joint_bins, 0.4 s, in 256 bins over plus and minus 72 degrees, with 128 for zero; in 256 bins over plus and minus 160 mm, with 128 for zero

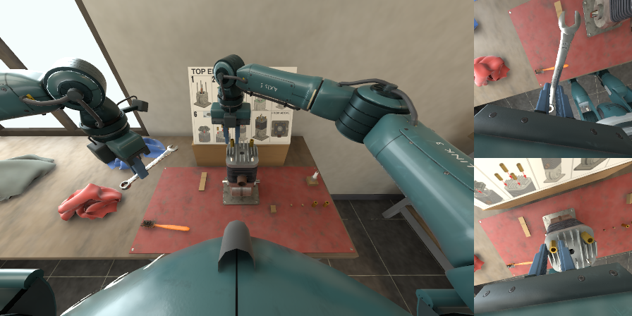R joints 91 5 -86 66 -91 94 -116, 521 16 256, 0 0 -100, -4 -100 0, 22. L joints 112 63 -102 126 -78 90 32, 358 239 289, 1 1 -100, -51 -86 -1, 12. Torso joints 448. Base. Head 0 46. Camera 110 0 591, 70 0 -72, 0 -100 0

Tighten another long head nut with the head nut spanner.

128 128 128 128 128 128 112 0 128 128 128 128 128 128 128 0 128 128 128 128 128 128
